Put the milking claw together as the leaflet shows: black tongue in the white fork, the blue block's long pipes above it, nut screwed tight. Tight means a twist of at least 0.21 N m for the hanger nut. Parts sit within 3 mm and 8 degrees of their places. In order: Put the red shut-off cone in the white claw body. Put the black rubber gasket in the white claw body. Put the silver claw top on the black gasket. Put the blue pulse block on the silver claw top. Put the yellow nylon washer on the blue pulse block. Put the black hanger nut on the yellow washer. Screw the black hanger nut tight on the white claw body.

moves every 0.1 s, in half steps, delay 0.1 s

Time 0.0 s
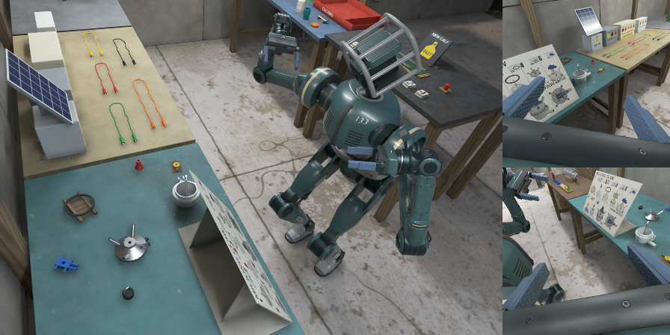C545 R550663549501538407401488494110e543714622 L594671437404520521527533590110e661731408

hold
R500496500 L500496500
R500486500e500486500 L500486500e500486500
R500474500e500474500 L500474500e500474502
R500462500e500462500 L500460500e500462500
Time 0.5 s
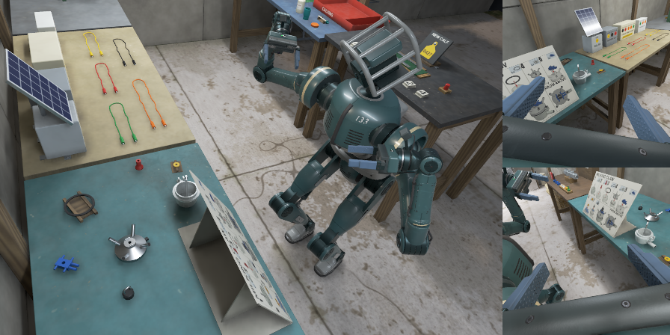C545 R550661548501538407401488494110e543712622 L594668437404520521527533590110e661730408

R500452500e500452502 L500452500e499450496
R500446500e499446504 L500448500e500446494
R500452500e500452502 L500454500e501452496
R500462500e500462500 L500460500e500460500
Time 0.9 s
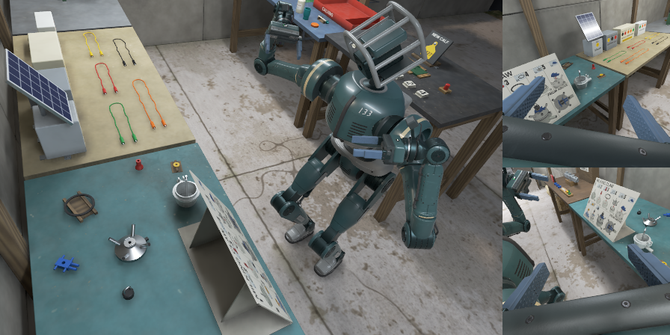C545 R550651549501538407401488494110e543702623 L594658437404520521527533590110e661720407

R500462500e500464500 L500462500e500462502
R500460500e500460500 L500460500e500460502
R500458500e500458500 L500458500e500458500
R500458500e500458500 L500458500e500458500
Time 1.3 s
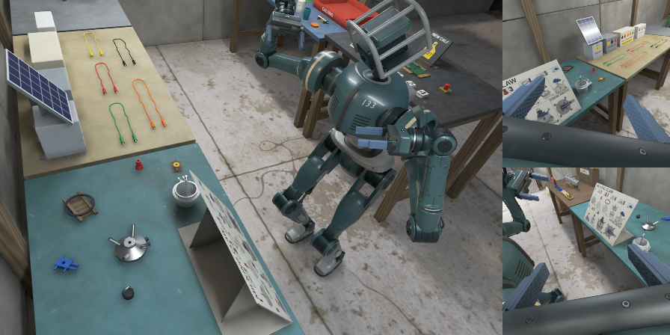C545 R550642549501538407401488494110e543694623 L594650437404520521527533590110e661711407

R500460500e500460500 L500460500e500460500
R500462500e500462500 L500462500e500462502
R500462500e500462498 L500462500e500462502
R500458500e500460500 L500458500e500460500
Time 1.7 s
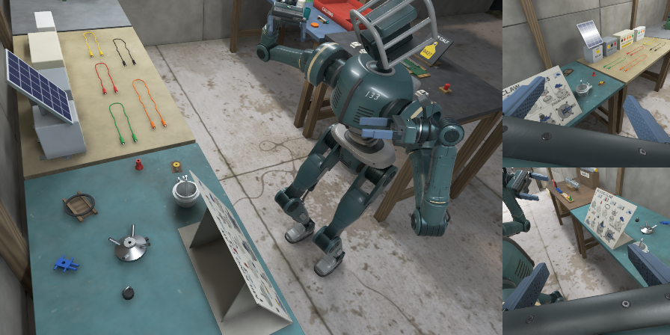C545 R550634549501538407401488494110e543685623 L594641437404520521527533590110e661703407

R500460500e500460500 L500460500e500460500
R500466500e500468498 L500466500e501468504
R500480500e500480494 L500480500e502480509
R500492500 L500492500
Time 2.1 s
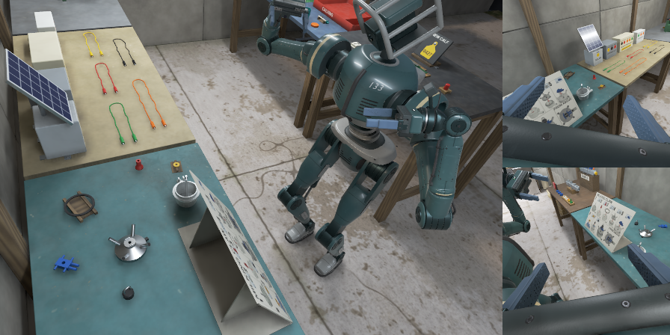C545 R550626549501538407401488494110e543677623 L594633437404520521527533590110e661695407

hold
hold
L500498500
hold
hold
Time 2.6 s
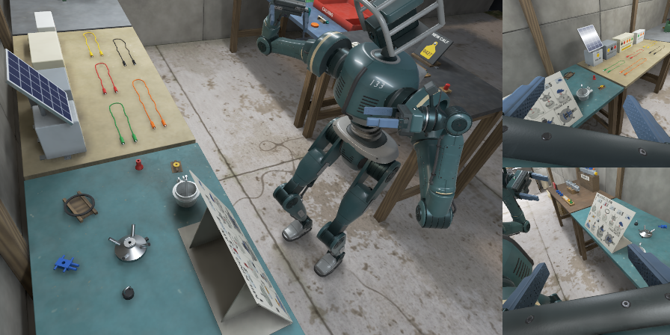C545 R550625549501538407401488494110e543676622 L594633437404520521527533590110e661694408

B502497503
B504493507
B507489511
B509485515
B512481519
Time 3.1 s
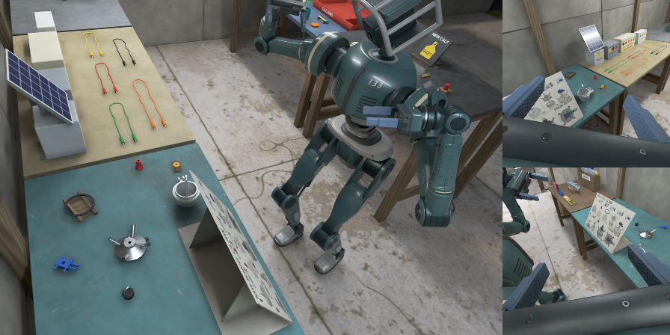C545 R547625548503538407401488492110e538676622 L593633437404520520525533591110e661694409

B515477523
B517474526
B519471530
R500500500 B520469532
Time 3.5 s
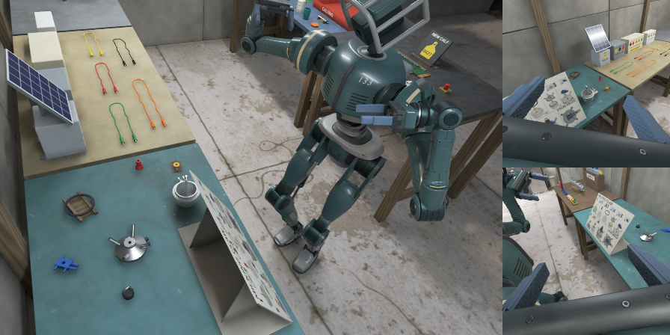C545 R536625546509538408402488486110e522676619 L589633438403520513519533592110e658694415

B522466535
B523464536
B524463538
B525462539
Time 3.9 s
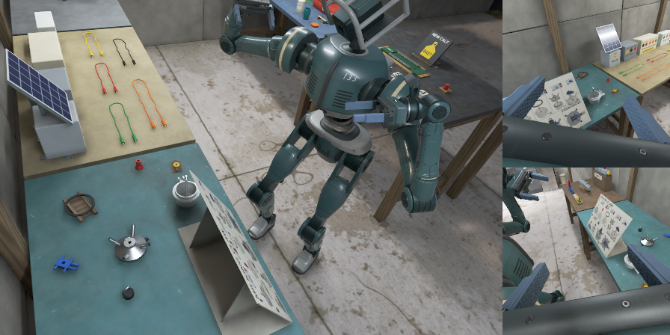C545 R519625541518538409404488476110e498676612 L583633439402520503510533594110e654694423

B525462539
B525462539
B525462539
B524463538
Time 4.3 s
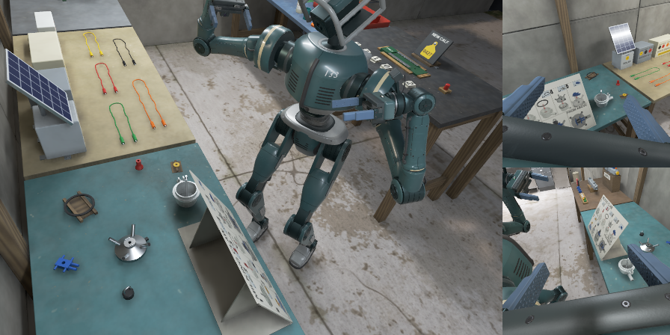C545 R500625534528538412407488465110e471676602 L575633440402520492499533594110e647694432

B523465536
B522466535
B521468533
B519471530
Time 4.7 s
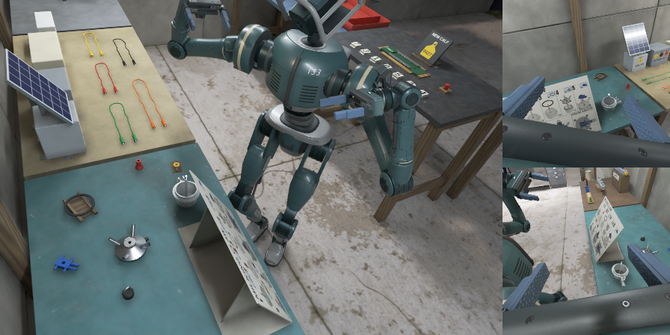C545 R483625525538538415411488455110e447676589 L568633439404520482489533594110e641694439

B517474526
B514477523
B512481519
B510485515
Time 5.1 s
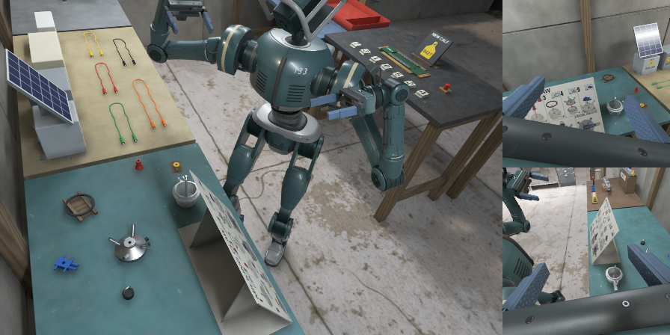C545 R471625517545538419415488448110e430676578 L563633439406520474481533593110e635694444

B507489511
B504493507
hold
hold
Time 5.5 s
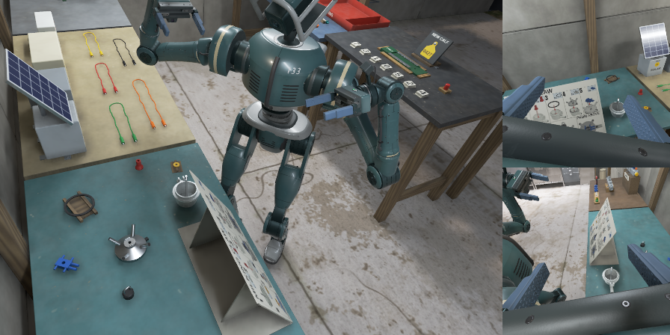C545 R466625513547538420417488445110e423676573 L560633438407520471478533592110e633694447

hold
hold
hold
R479504488509504503480
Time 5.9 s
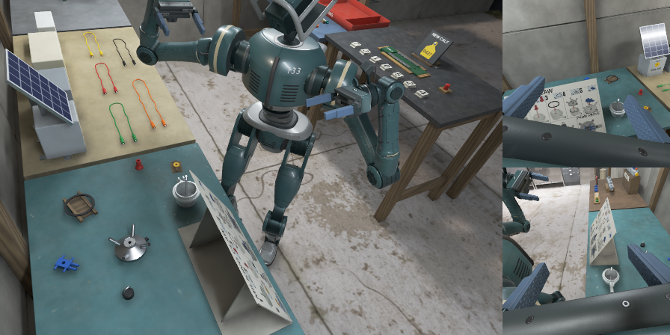C545 R467625513547538420417488445110e423676573 L560633438407520471478533592110e633694447

R459510474518506507460
R439520460527510509460
R426534453531512511460
R421556452531512511460
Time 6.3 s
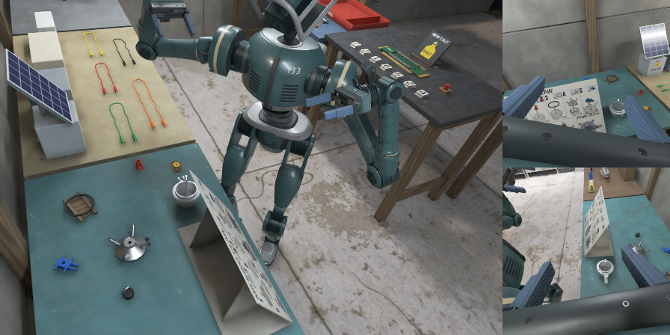C545 R459627508543548424415491447089e422671576 L560633438407520471478533592110e633694447

R426574456530512509460
R436588463526510508500
R444596468521510507500
R454602472518508507500
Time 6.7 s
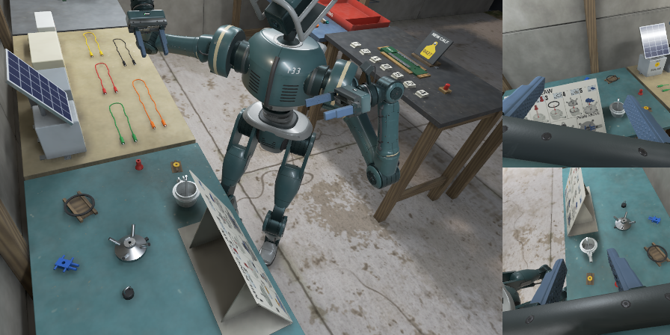C545 R444642499533566433412496453053e422668577 L560633438407520471478533592110e633694447

R460604475516506507500
R464606479514506505500e514542508
R469606484514506505500
R473608485513506504500
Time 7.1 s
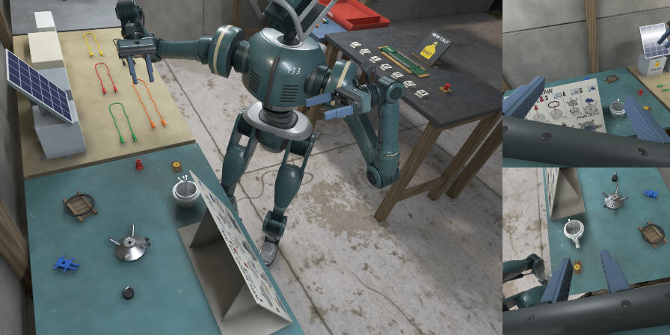C545 R434664493527575440410498457040e425677578 L560633438407520471478533592110e633694446

R474608486510504504500
R476610485510504504500
R477608486510504504500
R480608489510504504500
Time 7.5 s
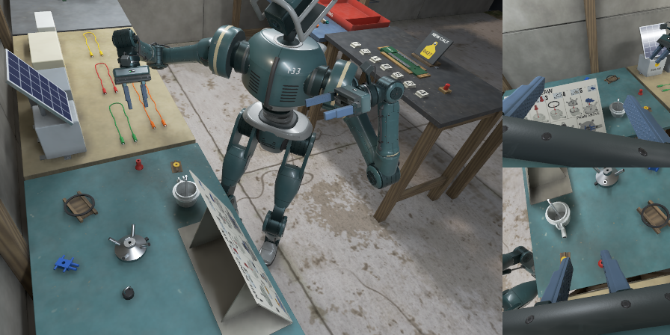C545 R429687490523581446408500460040e429686580 L560633438407520471478533592110e633694446

R481610490509504503500
R481608490507502504500
R483602492507502504500
R487584493506502503500
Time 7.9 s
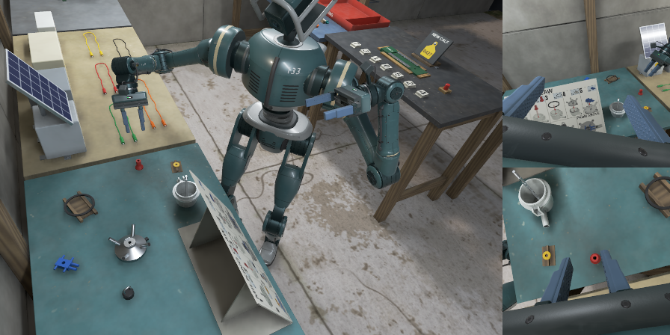C545 R424710487520585451408500462040e433692582 L560633438407520471478533592110e633694446

R491562494504502501500
R494532497
hold
R500500500
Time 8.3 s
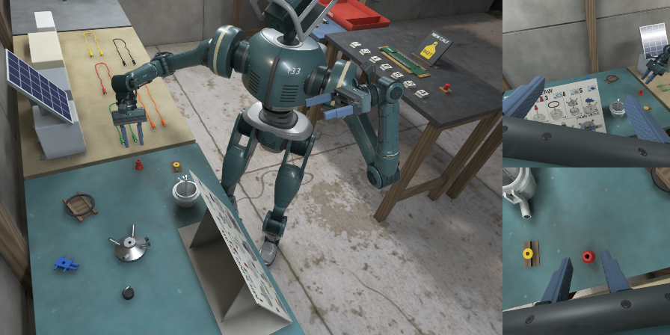C545 R422723486519586453407500463040e434694581 L560633438407520471478533592110e633694446

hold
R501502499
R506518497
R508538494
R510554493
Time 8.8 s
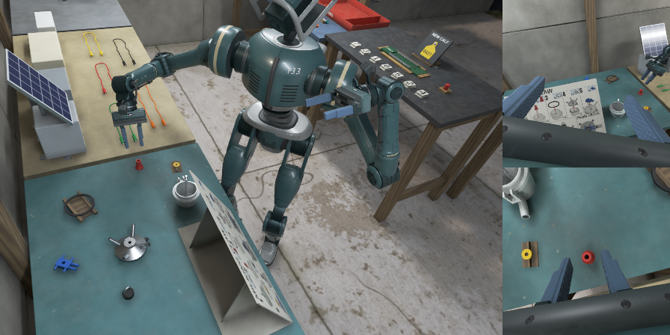C545 R423725486519586453407500463040e435695581 L560633438407520471478533592110e633694446

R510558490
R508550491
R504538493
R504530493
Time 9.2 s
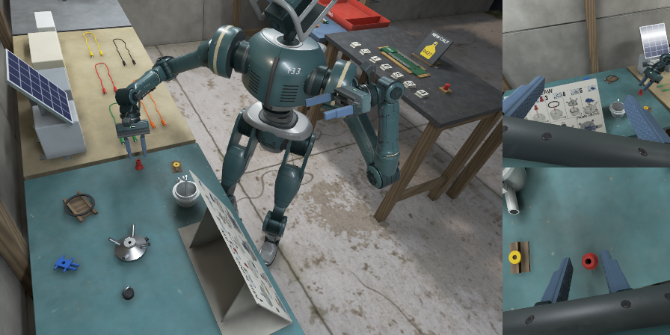C545 R424736484519586453407500463040e437699581 L560633438407520471478533592110e633694446

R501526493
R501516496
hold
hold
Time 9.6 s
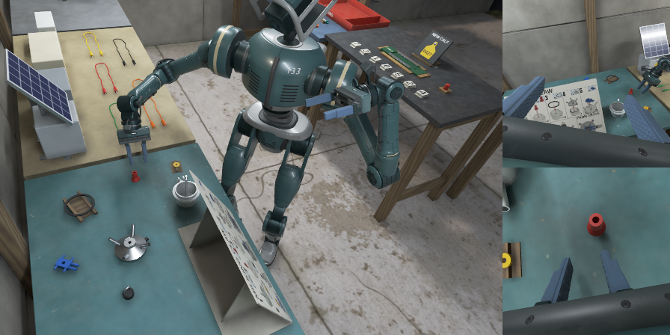C545 R425742483519586453407500463040e438701580 L560633438407520471478533592110e633694446

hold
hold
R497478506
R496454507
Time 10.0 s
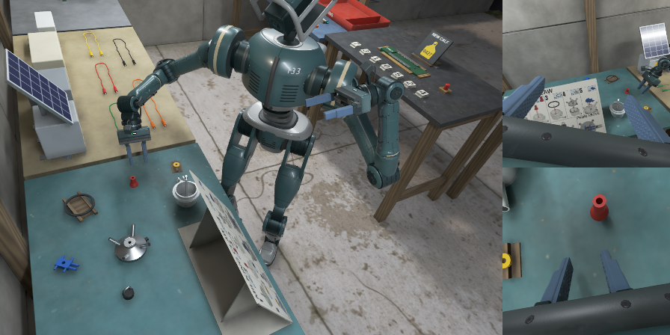C545 R425742483519586453407500463040e438701580 L560633438407520471478533592110e633694446

R493442487
R494446460
R492448436
R493452427e473498421
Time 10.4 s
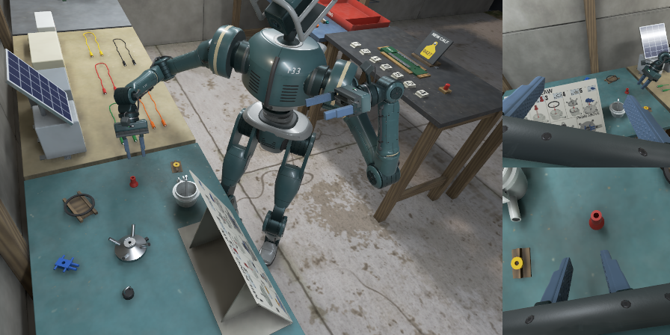C545 R424731480519586453407500463040e434697577 L560633438407520471478533592110e633694446

R495460436
R498472451
R498486473
hold
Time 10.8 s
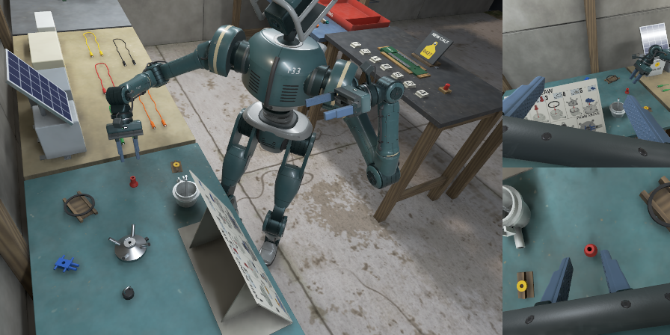C545 R423723467519587454407500463040e429696563 L560633438407520471478533592110e633694446

R500500500
hold
R501502499501500501500
R503520494
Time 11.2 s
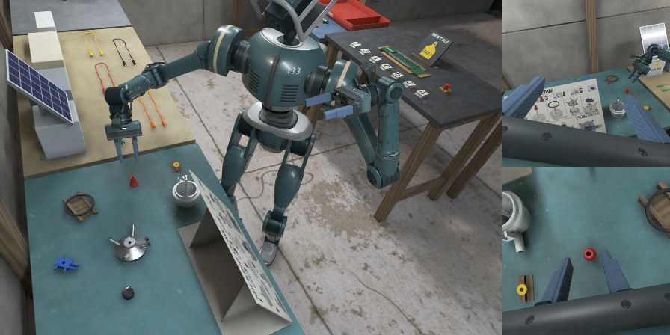C545 R423722466519586453407500463040e429696562 L560633438407520471478533592110e633694447

R506540491
R508558489
R507562484
R508554486
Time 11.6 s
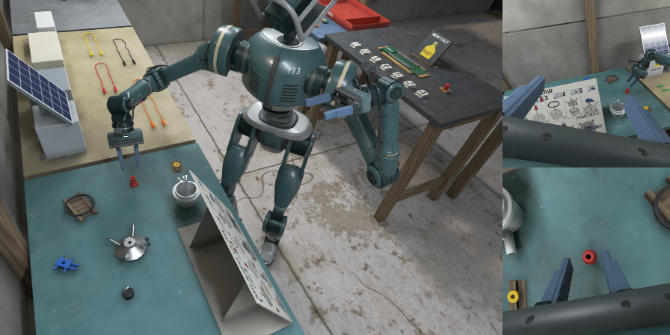C545 R424731464518587454407500463040e431699561 L560633438407520471478533592110e633694447

R504542490
R504534493
R501528493
R501516496
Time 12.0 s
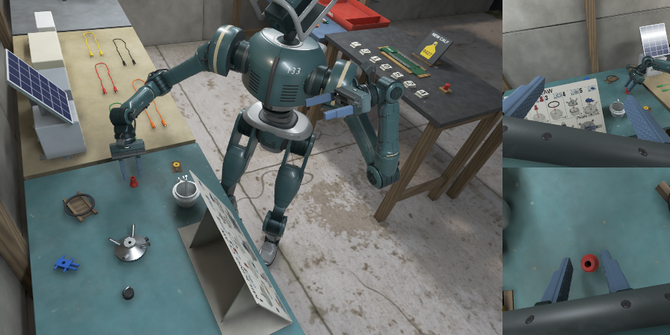C545 R425740461518587454407500463040e433703559 L560633438407520471478533592110e633694447

hold
hold
R500500500499500501470
hold
hold
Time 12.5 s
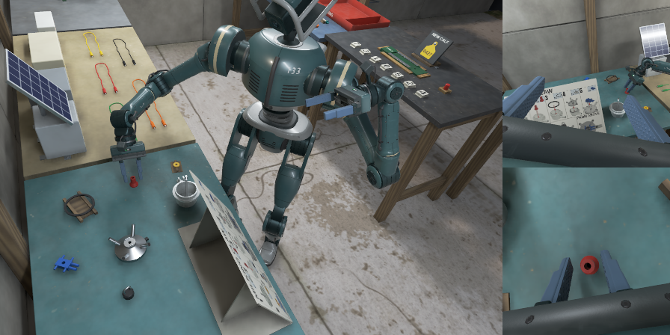C545 R425741461518587454407500463039e434703559 L560633438407520471478533592110e633694447

hold
hold
hold
R500496500
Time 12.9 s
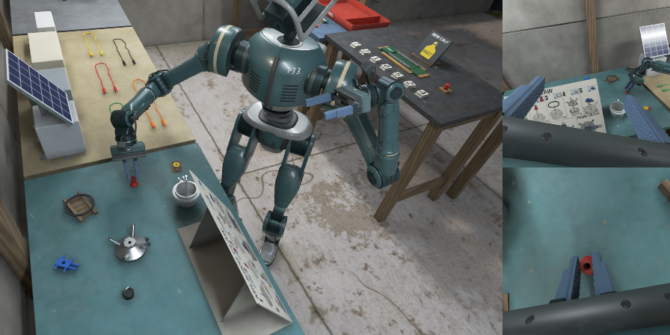C545 R425741461518587453407499463017e434703559 L560633438407520471478533592110e633694447

R500478500500500500493e499498496
R504454499
R515434496501498499500
R530420492501494499500
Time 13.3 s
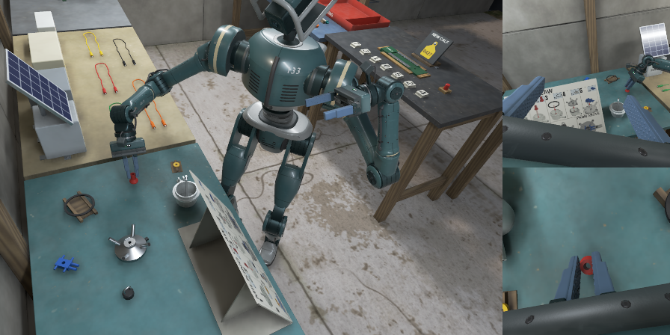C545 R426735461518587454407499463017e433703558 L560633438407520471478533592110e633694447

R544416489500492500500
R556418488500490500500
R566426486500488500500
R575434483499488499500e499500455
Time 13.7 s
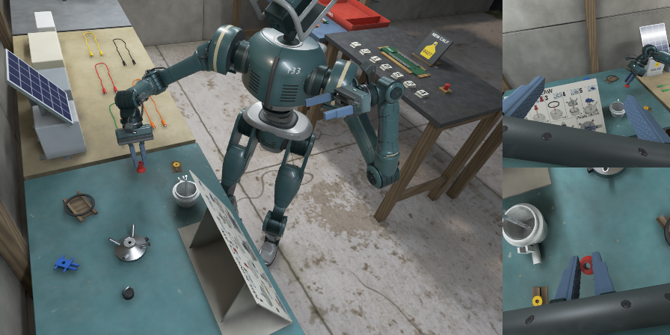C545 R436718459521587455409499457017e430699554 L560633438407520471478533592110e633694447

R585446482500486497500e506506448
R590458482501484499500e509506442
R593472482500484500500
R590484482500484500500
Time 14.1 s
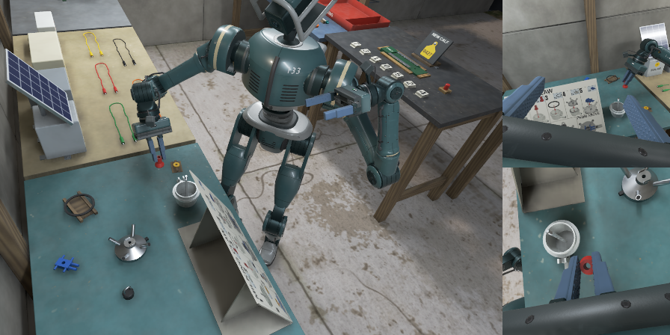C545 R453707455525587458414500448017e430699543 L560633438407520471478533592110e633694447

R573492485500486500500
R554496488500490500500
R528500494
hold
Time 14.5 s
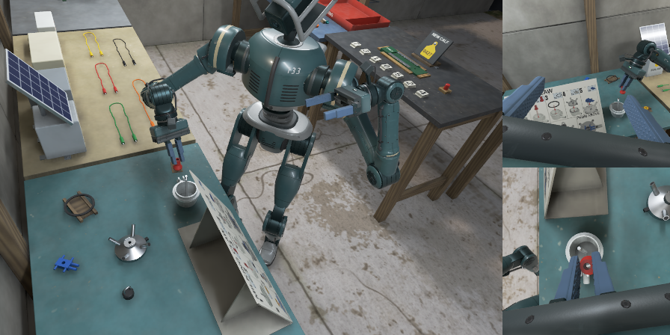C545 R468706452529587460419500441017e433700534 L560633438407520471478533592110e633694447

R500500500
hold
R503500500
R515506490
R529510478
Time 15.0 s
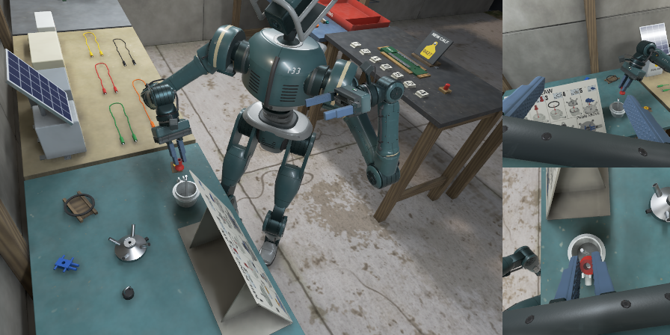C545 R468706452529587460419500441017e434700533 L560633438407520471478533592110e633694447

R532516478
R524516484499500501500
R514512491
hold
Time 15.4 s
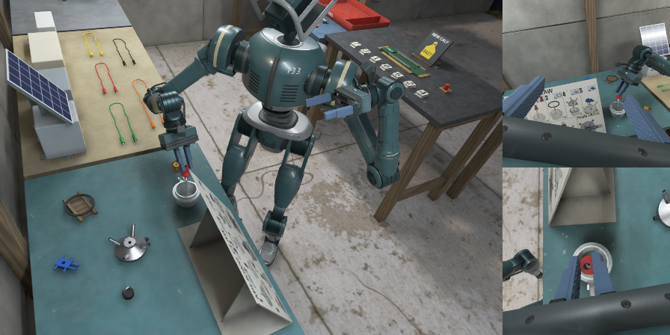C545 R474709448528587460419499441017e436702529 L560633438407520471478533592110e633694447

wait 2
R499502501
R499506501
R500510500
R500512500
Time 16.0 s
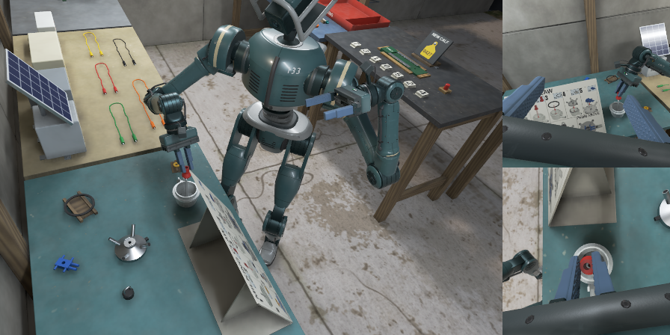C545 R474710448528587460419499441017e437703529 L560633438407520471478533592110e633694447

R500512500
R499510501
hold
hold
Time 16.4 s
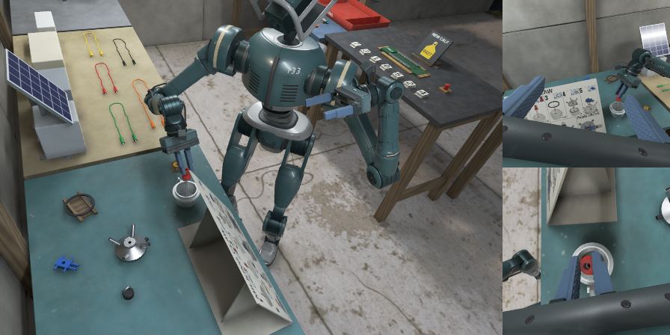C545 R474712448528587460419499441017e437703530 L560633438407520471478533592110e633694447

hold
R501522499e509512508
R501546499e512520517
R500560500e512524525
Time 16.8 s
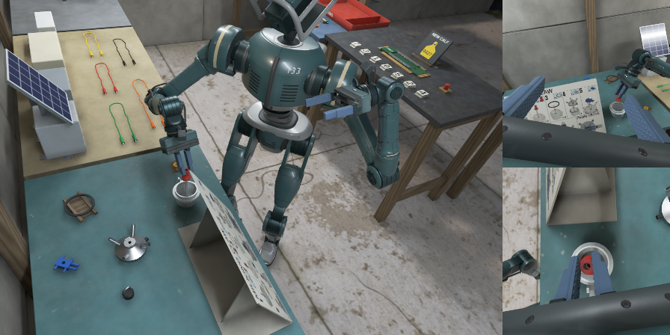C545 R474714448528587460419499441017e438704531 L560633438407520471478533592110e633694447

R500564500
R500566500
R500566500
R500558500
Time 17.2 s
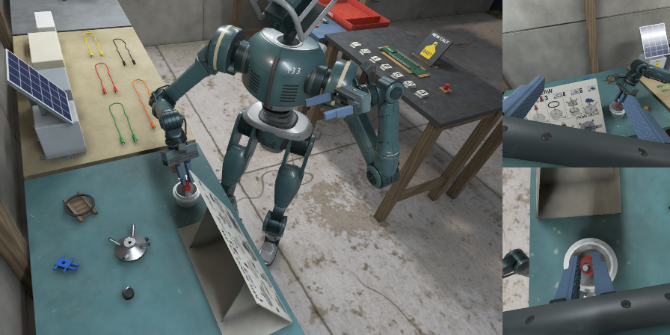C545 R474727448528587460419499441017e440709536 L560633438407520471478533592110e633694447

R500550500
R500538500
R501526501
R501512501
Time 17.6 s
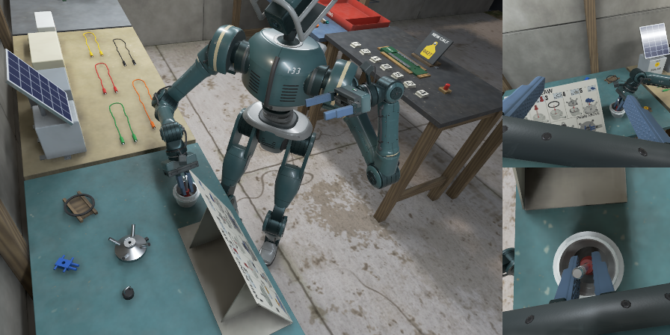C545 R474738448528587460419499441017e442711540 L560633438407520471478533592110e633694447

hold
R500500500
hold
R500500500500500500510
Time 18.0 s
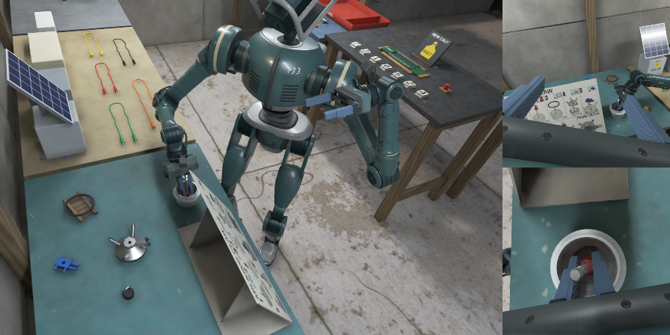C545 R474740448528587460419499441017e442712540 L560633438407520471478533592110e633694447

R500500500500500500507
hold
hold
R500496500
